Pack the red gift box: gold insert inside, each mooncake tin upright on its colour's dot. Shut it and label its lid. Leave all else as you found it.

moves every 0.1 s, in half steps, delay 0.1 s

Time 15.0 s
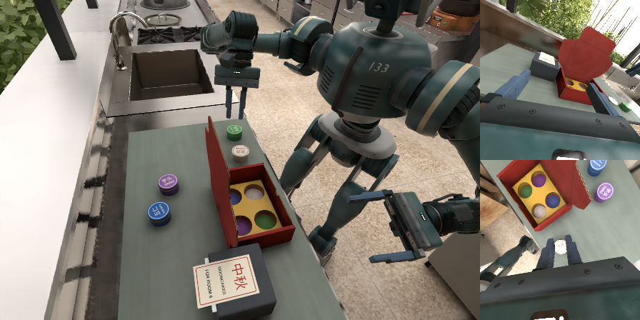C545 R498596396494592462401499514022e481578485 L564610316401507487486480597110e681630357

R476480574500516498500
R482486550500510498500
R492494526
R498498508502502500500
R500500500
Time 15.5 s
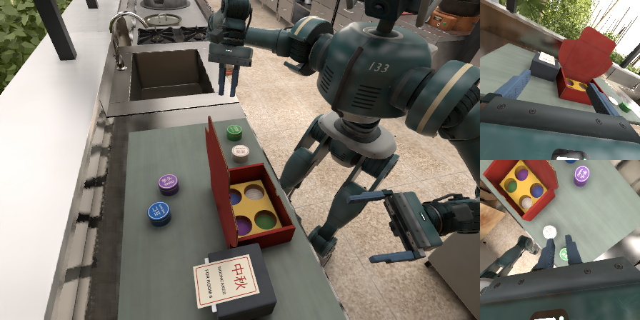C545 R494592411491592462403500524022e484577497 L564610316401507487486480597110e682630357

hold
R500504502500498500540
R502518510500490500540
R506536520500478500540
R508558532502466500540
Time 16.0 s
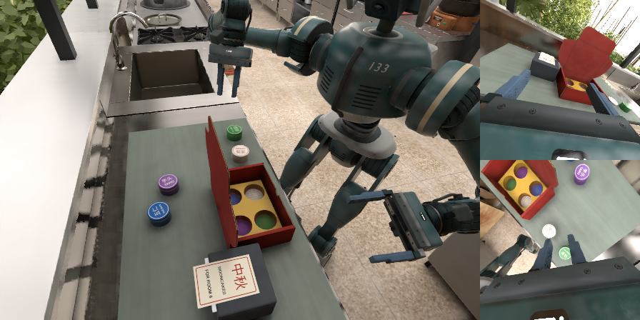C545 R494594412492592462402500520040e485579500 L564611316401507487486480597110e682630357

R510576540504456500532
R510586546504450500500
R512588550504448500500
R512584548504450500500
R510576544502456500500
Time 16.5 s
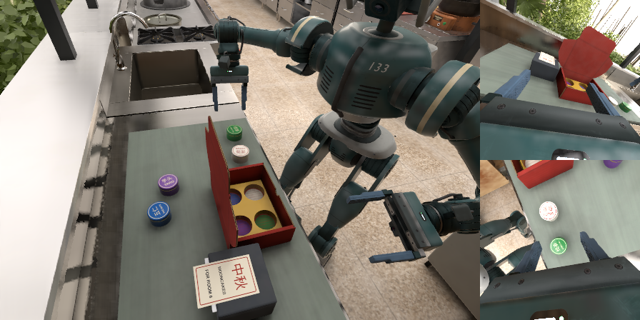C545 R496615423507593465402500478076e494583516 L564610316401507487486480597110e682630357

R508560534502464500500
R506542524502474500500
R502522512
R500508504500496500500
hold
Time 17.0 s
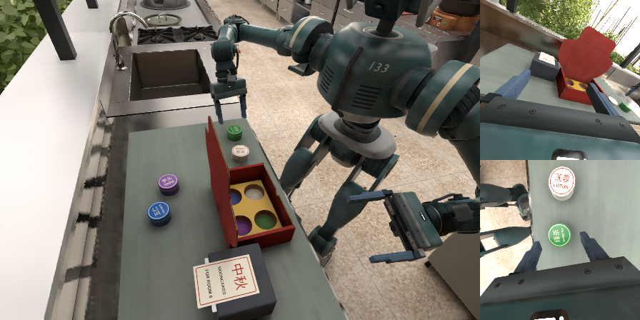C545 R498627429515594469410500456076e497582521 L564611316401507487486480597110e682630357

hold
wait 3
R506510492
R510524486500500500492
R512534486
R508534490
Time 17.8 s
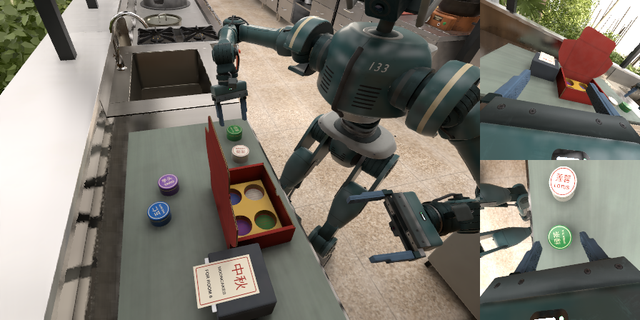C545 R499631428515594469410500456068e496584519 L564611316401507487486480597110e682630357

R504532496
R502530500
R500518500
hold
R500500500
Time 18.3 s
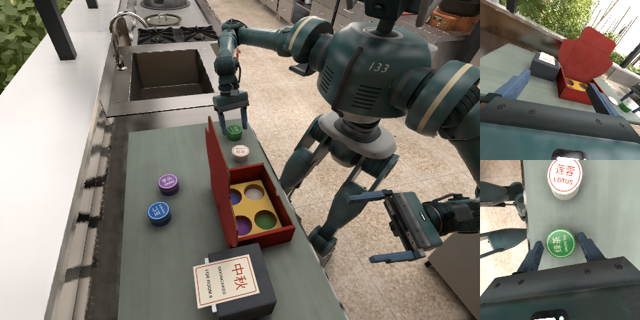C545 R500637427515594469410500456068e496586519 L564610316401507487486480597110e682630357

R500500500500500500481
hold
hold
hold
hold
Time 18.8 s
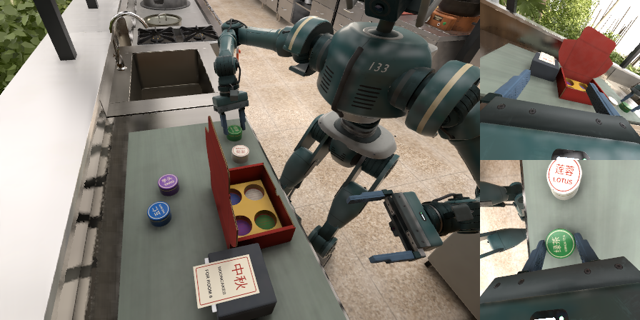C545 R500638427515594469410500456055e496586519 L564610316401507487486480597110e682630357

hold
R500500500500500500492
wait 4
R500478500
R500456498500502500500
R504442484500506500500
R510440466500514500500e474496462
R518444438500526500500e458506432
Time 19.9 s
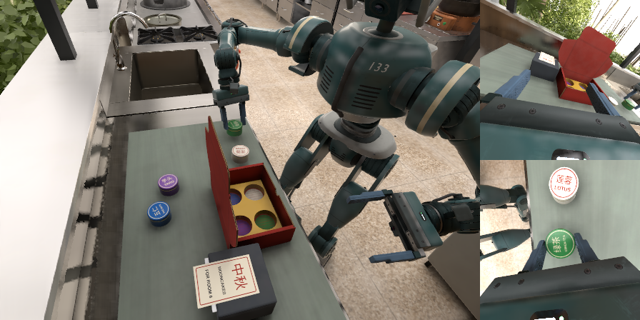C545 R500628425514594469409500459055e493585516 L564610316401507487486480597110e682630357

R522452414500538500500
R526456400500542500500
R526456398500544500500
R528456400500544500500
R528458400500544500500
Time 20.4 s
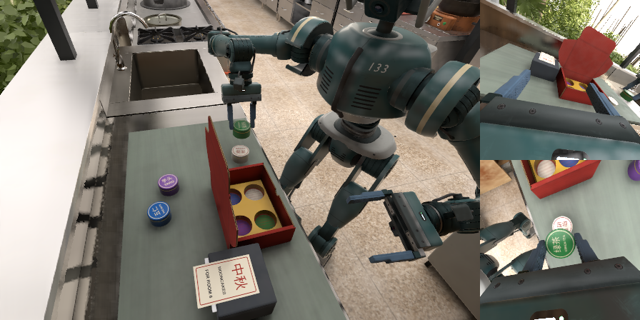C545 R507616401503594466400500492055e481587485 L564610316401507487486480597110e682630357

R530464398500544500500
R534474398498546502500
R538486398498546502500
R540496398500546500500
R542508398500544500500
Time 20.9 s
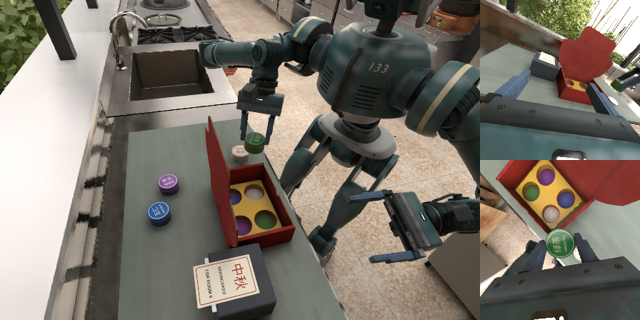C545 R516609375489594468405500532055e483581449 L564611316401507487486480597110e682630357

R542518400498544500500
R542524406498542500500
R538522416498538500500
R532518434498530500500
R522512454498520500500
